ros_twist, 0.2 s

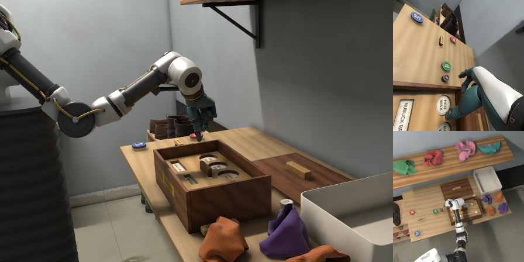R 574 -264 146, 14 -8 -99, 50 86 0, 69, tips 15 -7 124, 20 102 125, 5 53 107, -10 40 66, -21 39 59. Base. Camera 178 -1340 476, 32 91 -27, 94 -35 -6

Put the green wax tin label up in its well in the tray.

twist: {linear: {x: 0.000, y: 0.000, z: 0.000}, angular: {x: 0.00, y: 0.00, z: 0.00}}
gripper: {position: 0.096}
thumb: {thumb_x: 0.000, thumb_y: -0.009, thumb_z: 0.000}
index: {index_x: 0.005, index_y: 0.004, index_z: 0.000}
middle: {middle_x: 0.005, middle_y: 0.103, middle_z: 0.021}
ring: {ring_x: 0.000, ring_y: 0.000, ring_z: 0.000}
little: {little_x: 0.000, little_y: 0.000, little_z: 0.000}
cmd_vel: {linear: {x: 0.000, y: 0.000}, angular: {z: 0.00}}
